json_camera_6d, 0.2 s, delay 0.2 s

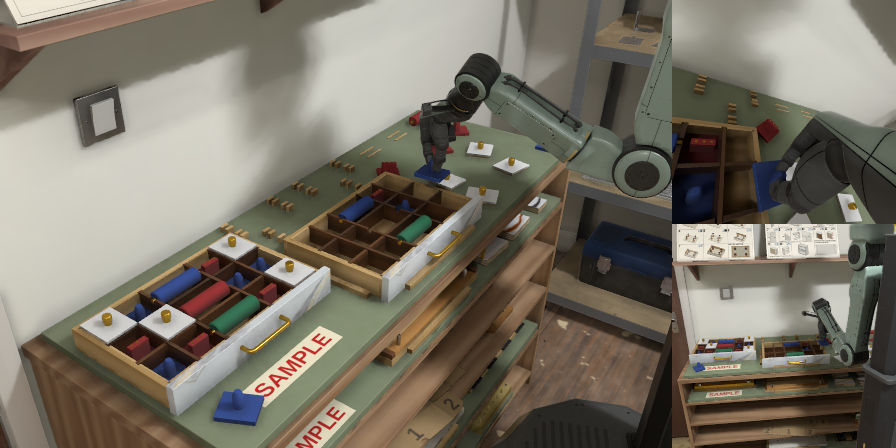R 215 -141 1503, 1 85 52, -29 -50 82, 5, tips 20 38 149, 22 70 151, 8 54 76, -14 51 67. Base. Camera 777, -1 -86 -51
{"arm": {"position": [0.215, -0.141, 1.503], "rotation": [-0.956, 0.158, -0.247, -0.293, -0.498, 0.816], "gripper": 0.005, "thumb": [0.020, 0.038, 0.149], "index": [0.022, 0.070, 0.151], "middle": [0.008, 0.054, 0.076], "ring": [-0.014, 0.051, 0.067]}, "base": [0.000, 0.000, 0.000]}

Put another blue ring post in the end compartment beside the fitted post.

{"arm": {"position": [0.186, -0.112, 1.491], "rotation": [-0.961, 0.146, -0.235, -0.277, -0.495, 0.823], "gripper": 0.000, "thumb": [0.021, 0.047, 0.146], "index": [0.023, 0.062, 0.148], "middle": [0.008, 0.053, 0.077], "ring": [-0.014, 0.051, 0.068]}, "base": [0.000, 0.000, 0.000]}
